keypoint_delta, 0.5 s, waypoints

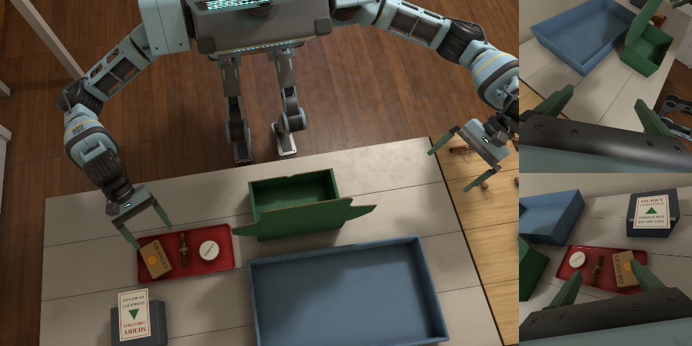R -317 994 222, 44 65 -62, -84 7 -53, 86. L 436 918 361, -59 69 -42, -58 0 82, 110. Base. Camera 1104, -4 93 36, 100 4 0

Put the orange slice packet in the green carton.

R496519464475526503480512512 L501501500498498500498498500 B500500500
